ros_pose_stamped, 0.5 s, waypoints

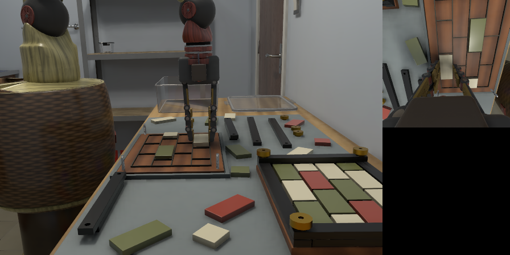R 385 -351 54, 1 -1 -100, -95 31 -1, 35. Camera 140 -1132 268, 26 93 -24, 96 -28 -3
pose: {position: {x: 0.3851, y: -0.3508, z: 0.0539}, orientation: {x: -0.588, y: 0.809, z: -0.005, w: 0.001}}
gripper: {position: 0.0347}

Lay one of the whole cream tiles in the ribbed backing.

pose: {position: {x: 0.3846, y: -0.3504, z: 0.0503}, orientation: {x: -0.588, y: 0.809, z: -0.003, w: 0.001}}
gripper: {position: 0.0449}
